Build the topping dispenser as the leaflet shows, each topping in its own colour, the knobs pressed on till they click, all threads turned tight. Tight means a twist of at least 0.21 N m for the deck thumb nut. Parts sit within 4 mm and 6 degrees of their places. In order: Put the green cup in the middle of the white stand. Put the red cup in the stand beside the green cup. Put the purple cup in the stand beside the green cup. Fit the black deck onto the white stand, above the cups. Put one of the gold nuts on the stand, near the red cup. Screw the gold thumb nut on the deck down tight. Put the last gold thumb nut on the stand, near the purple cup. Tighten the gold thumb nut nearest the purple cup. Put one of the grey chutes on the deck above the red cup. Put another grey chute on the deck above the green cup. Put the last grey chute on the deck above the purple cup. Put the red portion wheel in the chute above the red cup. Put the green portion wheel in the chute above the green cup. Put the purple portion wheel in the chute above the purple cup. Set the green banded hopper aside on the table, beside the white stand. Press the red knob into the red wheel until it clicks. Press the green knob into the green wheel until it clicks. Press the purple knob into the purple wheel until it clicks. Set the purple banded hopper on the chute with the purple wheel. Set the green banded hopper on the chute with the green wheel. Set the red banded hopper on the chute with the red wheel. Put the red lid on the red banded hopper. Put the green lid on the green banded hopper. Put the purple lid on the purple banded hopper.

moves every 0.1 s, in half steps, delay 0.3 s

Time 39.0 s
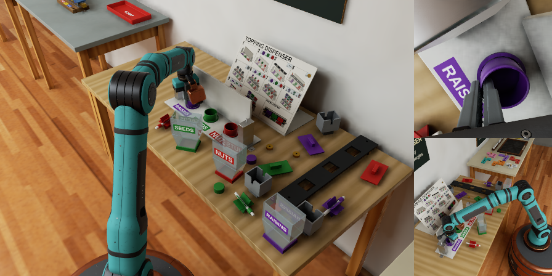C540 R470742608500600501592500539004

hold
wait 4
R499496498500500500511
hold
hold
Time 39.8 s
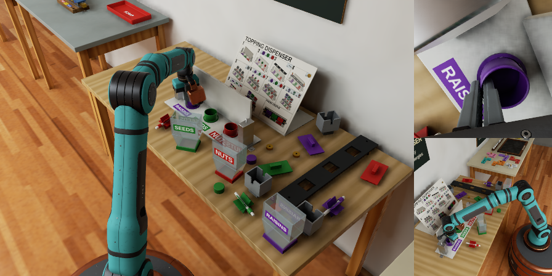C540 R470742608500600501592500539004

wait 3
R501482497
R501466497
R502438495500498500500
R503418489500494500500
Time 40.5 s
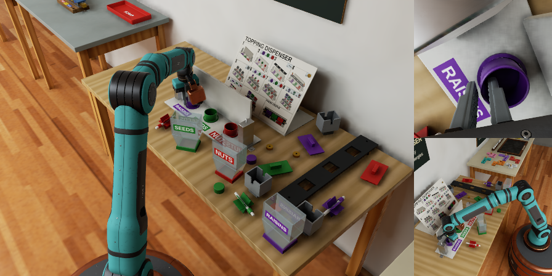C540 R470742608500600501592500539015

R517404473500488500500
R533404452500480500510
R550414429500472500500
R560428414500464500500
